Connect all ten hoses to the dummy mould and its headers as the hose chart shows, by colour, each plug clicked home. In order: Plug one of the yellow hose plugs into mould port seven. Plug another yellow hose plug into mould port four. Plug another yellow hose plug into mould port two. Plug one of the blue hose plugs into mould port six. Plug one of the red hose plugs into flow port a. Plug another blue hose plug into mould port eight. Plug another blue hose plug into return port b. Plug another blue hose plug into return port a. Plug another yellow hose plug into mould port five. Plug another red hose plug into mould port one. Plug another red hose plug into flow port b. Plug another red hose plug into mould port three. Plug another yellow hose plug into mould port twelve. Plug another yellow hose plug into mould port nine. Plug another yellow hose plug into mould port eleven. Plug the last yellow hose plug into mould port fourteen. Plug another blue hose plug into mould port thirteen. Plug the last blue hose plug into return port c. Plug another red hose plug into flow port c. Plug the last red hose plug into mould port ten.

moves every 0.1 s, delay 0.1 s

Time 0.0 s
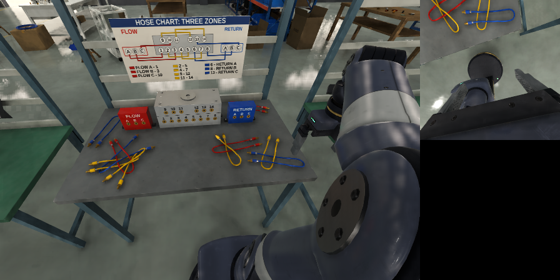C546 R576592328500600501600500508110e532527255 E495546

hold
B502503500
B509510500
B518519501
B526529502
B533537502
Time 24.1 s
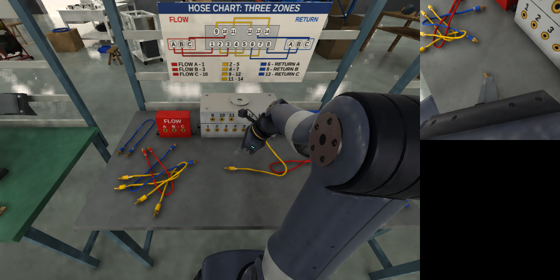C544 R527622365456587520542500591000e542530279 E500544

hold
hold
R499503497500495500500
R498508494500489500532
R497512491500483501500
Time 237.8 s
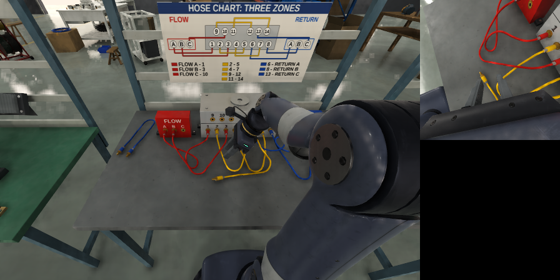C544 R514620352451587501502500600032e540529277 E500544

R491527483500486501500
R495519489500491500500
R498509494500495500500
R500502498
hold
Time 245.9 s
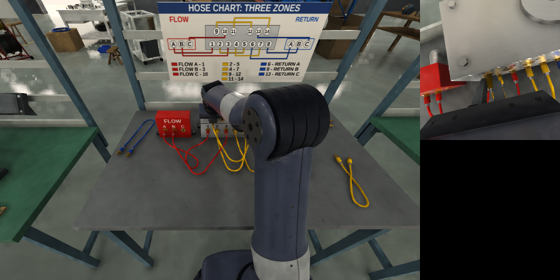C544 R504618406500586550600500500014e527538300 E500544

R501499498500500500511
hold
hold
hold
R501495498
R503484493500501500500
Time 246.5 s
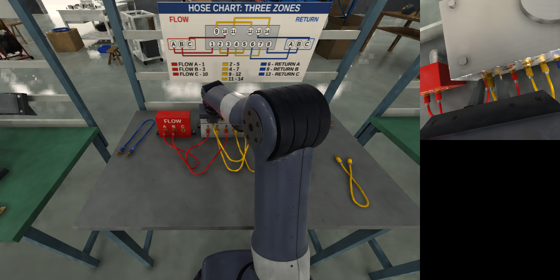C544 R505618405500587550600500500025e527538299 E500544

R513475488500502500506
R532476484500503500500
R549485483500504500500
R558495484499504500500
R561501485499505500500
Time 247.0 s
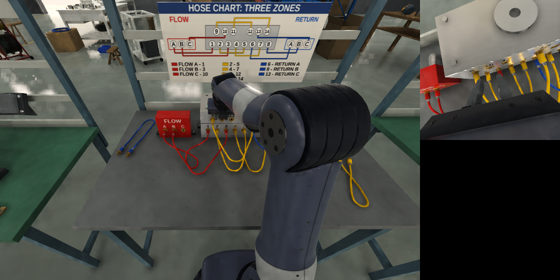C544 R520609399503586550600500495031e535532288 E500544

R561503486500505500500
R561502486500505500500
R562501486500505500500
R561501486500506500500
R560500486500506500500
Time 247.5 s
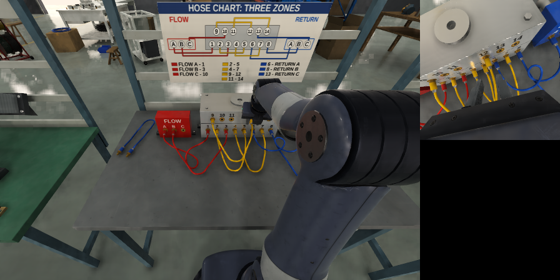C544 R553610391506587550599500486031e542531282 E500544

R561500486500505500500
R562499486500505499500
R562499486500505499500
R560500487500506500500
R560500487499506500500
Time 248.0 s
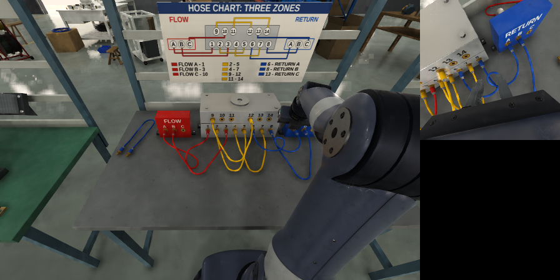C544 R586610384511586549597500477031e549531282 E500544

R561500487499505499500
R562501486500505499500
R560504486500505500500
R559509487500505500500
R558516488500505500500
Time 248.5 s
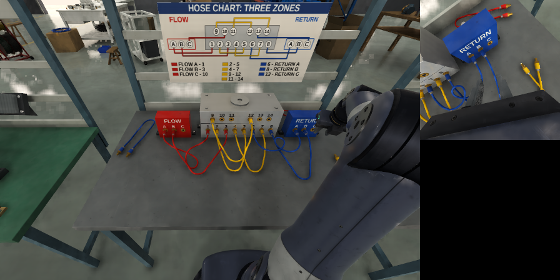C544 R619611376515587547595501468031e561535286 E500544

R556522488500505499500
R551527489500505499500
R546528489500505499500
R539526491
R530521493501503500500
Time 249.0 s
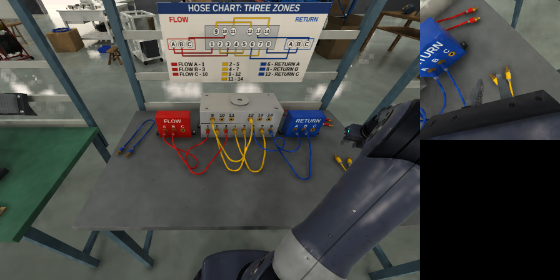C544 R647625370520587545592500460031e577543292 E500544

R523516495
R516510496
R508505498500501499500
hold
hold
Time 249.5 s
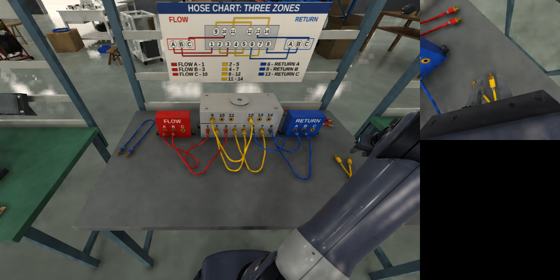C544 R657631368521587545590500457031e582546294 E500544

hold
R499499499
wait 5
R499499500
hold
hold
R498510499500502500500
R497520499500503500500
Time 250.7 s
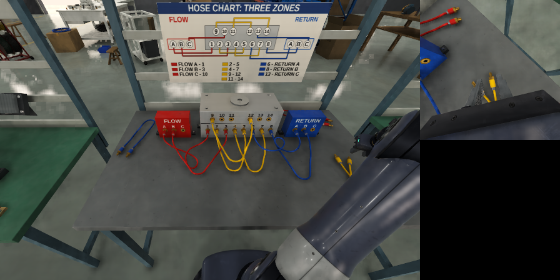C544 R656633368522587545590500456031e582546294 E500544

R497526499499503500500
R498527499
R499522499500502500500
R499514499
R499506499
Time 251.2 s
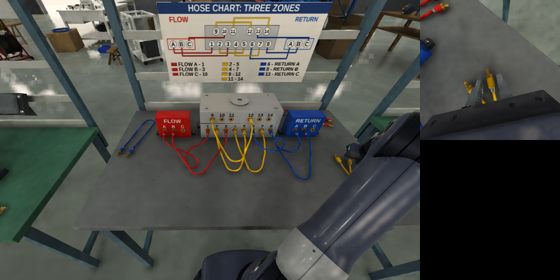C544 R656645368523587543588500453031e585549297 E500544

hold
hold
R500499500500500500469
hold
hold
R499500499
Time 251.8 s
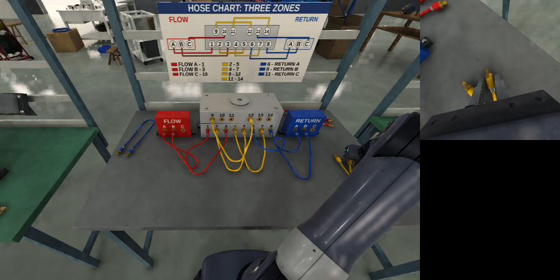C544 R656645368523587543588500453015e585550297 E500544

hold
hold
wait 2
R499486499
R499471499500499500500
R499452498502499499500
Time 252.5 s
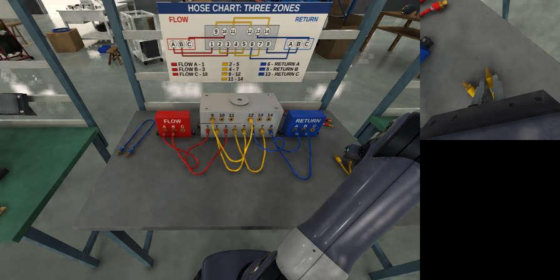C544 R655642368523587544588500453015e583548295 E500544

R497441496503498499500
R494434493504497498500
R493433491506496497500
R492432491507495497500
R492432491507495497500
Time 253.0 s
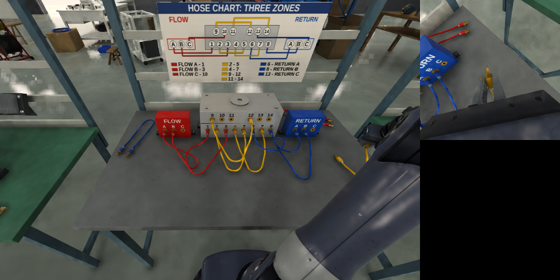C544 R653605364524581553591500459015e572537284 E500544

R493433491508496497500
R493433492509496497500
R493432493510497496500
R494432493511497496500
R494430493512498495500
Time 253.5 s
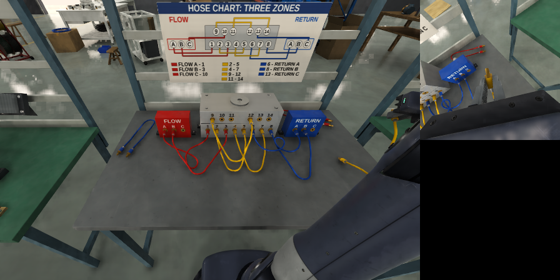C544 R649572360525571566593500464015e562532275 E500544

R494430493513498495500
R493430494513498496500
R492432494512498496500
R483436492510497497500
R470444490506495498500
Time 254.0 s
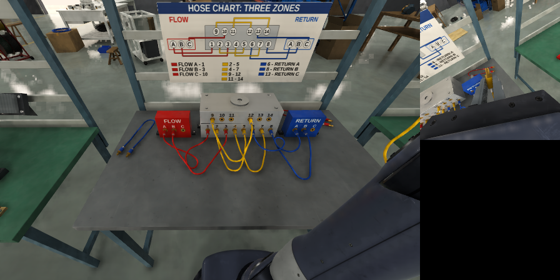C544 R645535357527552581595500468015e558530270 E500544

R453462488499493500500
R441483487492492502500
R438496488489492503500
R442503488488493503500
R448505489488493502500
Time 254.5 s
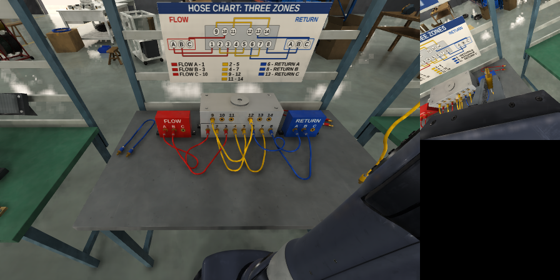C544 R618521351516559579598500480015e545528263 E500544

R453505490489494502500
R459504492491495502500
R463504492492495501500
R466504493492495501500
R466504494492495501500
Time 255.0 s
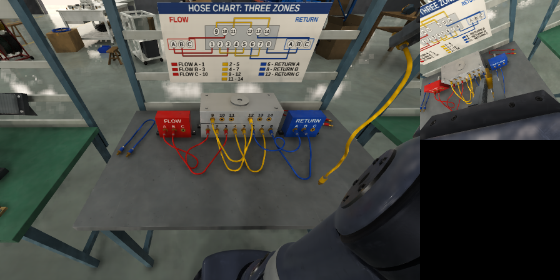C544 R594523346507572569600500490015e537528258 E500544

R467505496493496501500
R467508497493496501500
R469513500494497500500
R471516504495497500500
R474519507496498500500
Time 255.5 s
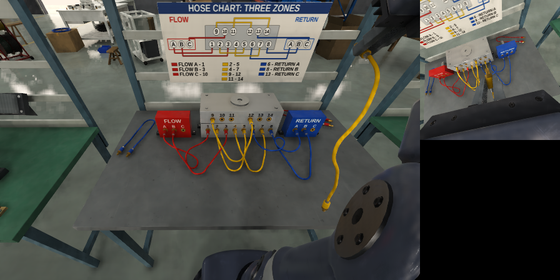C544 R576528345502580560600500497015e534528252 E500544

R477522510496498501500
R479525513497499501500
R481529516
R478536520499500500500
R475542524498500500500
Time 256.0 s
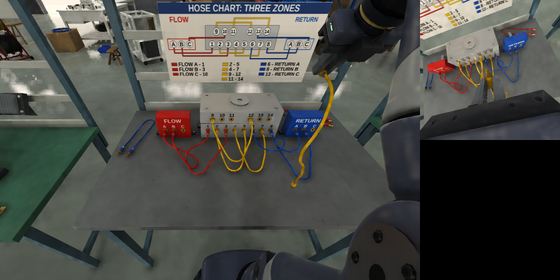C544 R564542352500583556600500499015e535529248 E500544

R473546527
R471550529498499500500
R470551529
R470552530499500500500
R470551530498500500500
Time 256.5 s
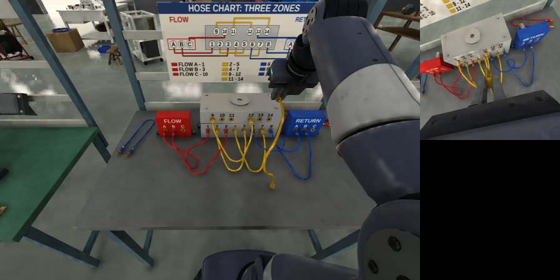C544 R547572369501585553600500499014e539528254 E500544

R470551530
R470552530499500500500
R472551530499500501500
R475550531498500501500
R480548530
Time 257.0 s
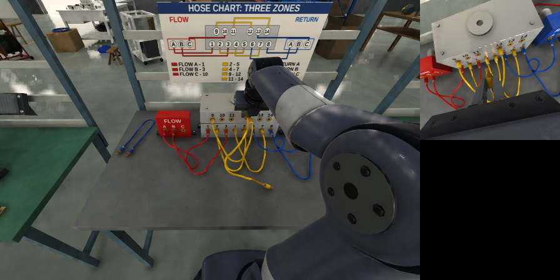C544 R532597384500587550600500499015e538529274 E500544

R486542526
R493535523
R498527519
R500518514500500500500
R501509506
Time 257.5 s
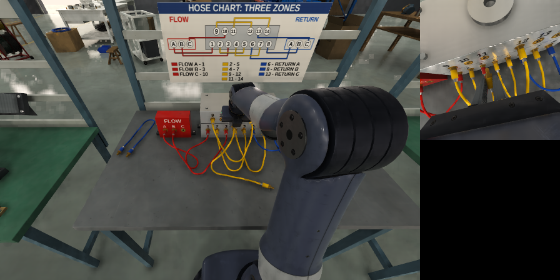C544 R526617396500587549600500499015e536533290 E500544

R501502501
hold
hold
hold
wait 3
R501500499
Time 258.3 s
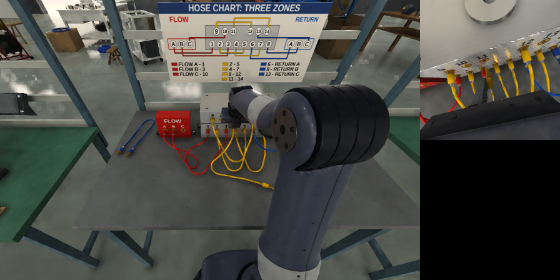C544 R527618397500587549600500499015e536533291 E500544

hold
R501499500
R501499500
R501499500
R501499505499499500500
R501499510
R501500511499499500500
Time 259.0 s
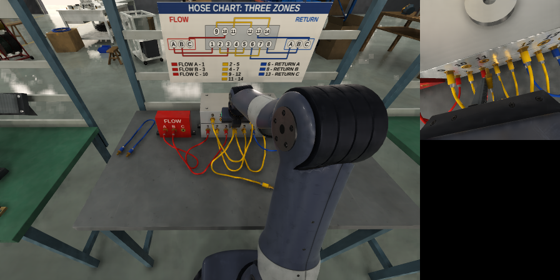C544 R527618399500588548600500500015e536534293 E500544

R501500509
R500499509
R500499508
R501499505
hold
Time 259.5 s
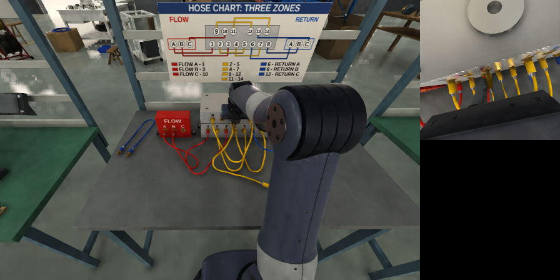C544 R527618404500588547600500501015e535536297 E500544

hold
R501499507
R501499511
R501499512
R501499513
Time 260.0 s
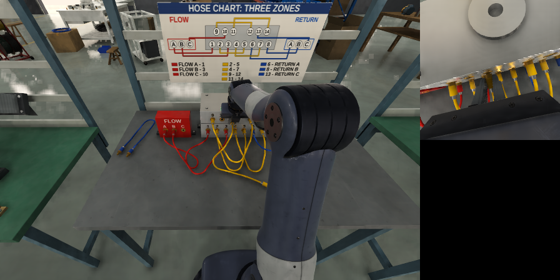C544 R527618406500589546600500501015e535537300 E500544

R501499512
R502499508
R502499505
R501499500
R501499498
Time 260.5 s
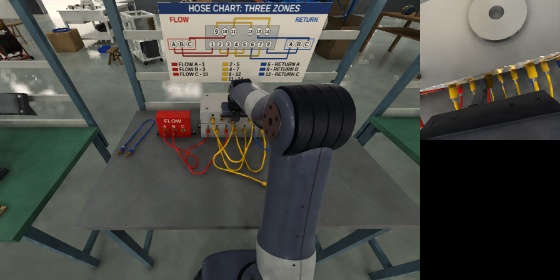C544 R527618406500588547600500501015e535537299 E500544

R501499497
hold
hold
hold
R502499498500500500511
hold
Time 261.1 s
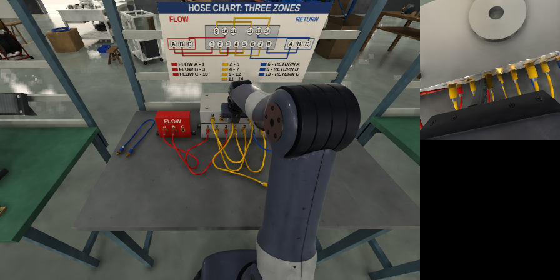C544 R527618406500588548600500501021e535536298 E500544

R501499498
hold
R500492496500501500500
R501480492500502500500
R506475483501510500506
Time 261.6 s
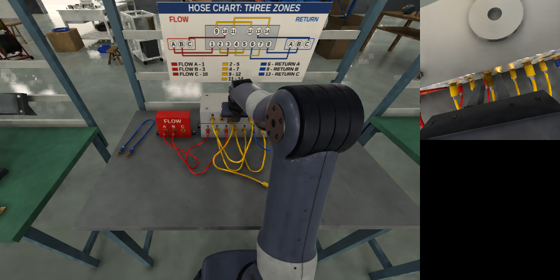C544 R527614404500588548600500499026e535535296 E500544

R514480471501522500500
R519489464500531500500
R521497463500535499500
R522502463500537499500
R521502462501537499500
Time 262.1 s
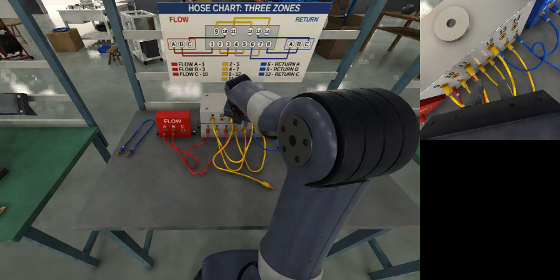C544 R536610386525588541585500447032e535531283 E500544

R521500462501536499500
R520500462500536499500
R520500461500536499500
R520500461500537499500
R519502460499537500500
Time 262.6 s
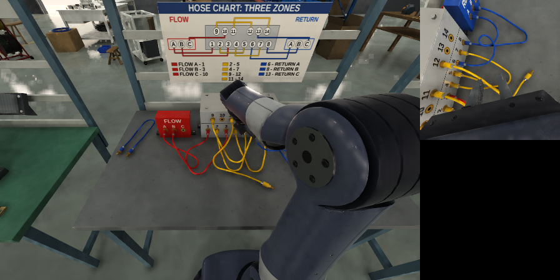C544 R547610366546587517534501406032e536530277 E500544

R518506460499537500500
R517514460500536499500
R516524461500535499500
R514531465499532499500
R512535470499528500500
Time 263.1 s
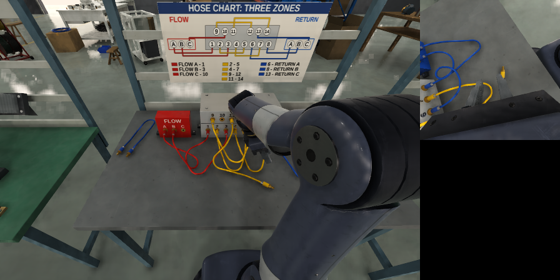C544 R555620345548587485469500405032e537530279 E500544

R509531477500521500500
R506524483500515500500
R503516490500509500500
R502507496500504500500
R501501499
